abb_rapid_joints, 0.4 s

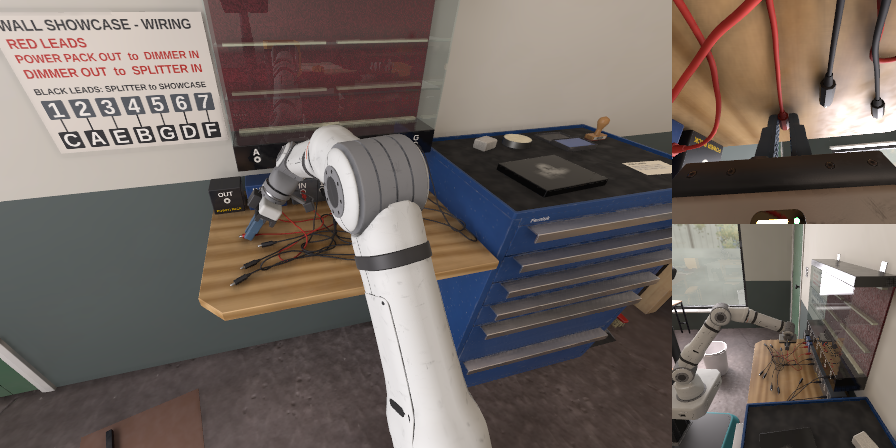R joints -16 32 83 39 63 -96, 627 290 17, -4 58 -82, -100 -7 0, 12. Torso joints 283. Base. Camera 11 140 480, 80 -9 -59, -11 -99 0
MoveAbsJ [-15.7,32.3,82.5,39.2,63.2,-95.8], vmax, fine, tool0;
g_MoveTo 11.8;
Set_torso [283.0];
Set_base [0.0,0.0,0.0];

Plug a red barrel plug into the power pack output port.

MoveAbsJ [-16.8,26.3,82.8,37.0,59.6,-80.0], vmax, fine, tool0;
g_MoveTo 0.4;
Set_base [-0.1,0.0,0.0];
